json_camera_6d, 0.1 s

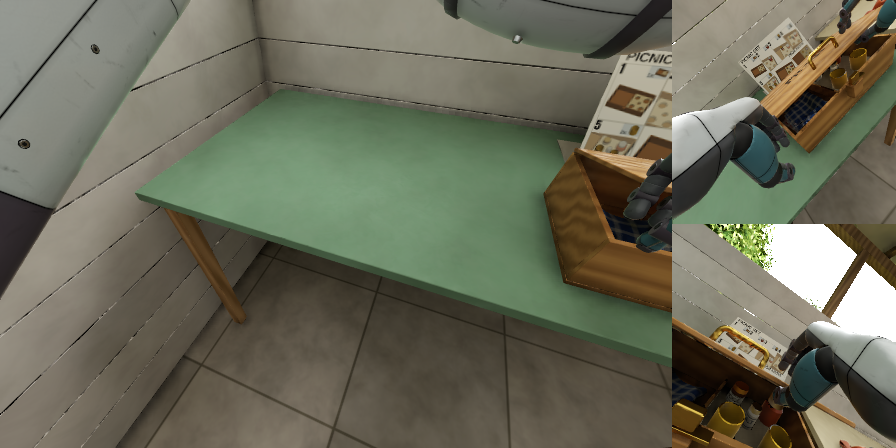R 753 17 295, 27 1 96, 25 -97 -6, 32, tips 21 32 153, 30 84 155, 6 84 154. L 370 0 312, 0 70 72, -63 55 -54, 30, tips 21 -32 153, 30 -83 155, 6 -83 154. Base. Camera 441, 0 -69 -72
{"right": {"position": [0.753, 0.017, 0.295], "rotation": [-0.931, -0.257, 0.260, 0.250, -0.966, -0.062], "gripper": 0.032, "thumb": [0.021, 0.032, 0.153], "index": [0.030, 0.084, 0.155], "middle": [0.006, 0.084, 0.154]}, "left": {"position": [0.370, 0.000, 0.312], "rotation": [0.773, 0.457, -0.440, -0.635, 0.554, -0.539], "gripper": 0.030, "thumb": [0.021, -0.032, 0.153], "index": [0.030, -0.083, 0.155], "middle": [0.006, -0.083, 0.154]}, "base": [0.000, 0.000, 0.000]}

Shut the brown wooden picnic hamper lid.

{"right": {"position": [0.749, 0.049, 0.311], "rotation": [-0.931, -0.263, 0.255, 0.243, -0.964, -0.106], "gripper": 0.029, "thumb": [0.021, 0.034, 0.153], "index": [0.030, 0.084, 0.155], "middle": [0.006, 0.083, 0.154]}, "left": {"position": [0.370, 0.000, 0.312], "rotation": [0.773, 0.458, -0.440, -0.635, 0.553, -0.539], "gripper": 0.031, "thumb": [0.021, -0.032, 0.153], "index": [0.030, -0.082, 0.154], "middle": [0.006, -0.084, 0.154]}, "base": [0.000, 0.000, 0.000]}
